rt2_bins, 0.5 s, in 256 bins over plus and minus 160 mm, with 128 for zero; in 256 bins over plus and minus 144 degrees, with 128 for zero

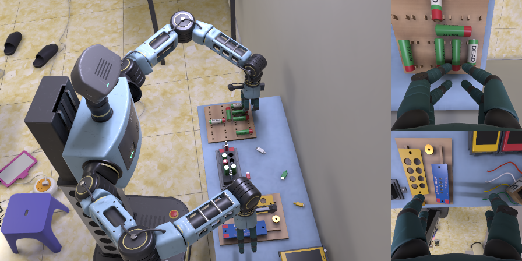R 502 -247 154, 0 0 -100, 19 -98 0, 112, tips 19 -66 131, 19 66 131, -19 66 131, -19 -66 131. L 492 326 49, -9 -1 -100, -19 98 0, 17, tips 19 17 131, 19 -16 131, -19 -17 131, -19 17 131. Base. Camera 531 -813 1411, -14 59 -80, 99 11 -9

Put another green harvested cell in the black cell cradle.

0 128 128 128 128 128 128 0 128 128 128 128 128 128 128 128 128 128 128 128 128 126 108 128 128 128 218 128 128 128 128 128 128 128 128 128 128 128 128 128 128 128
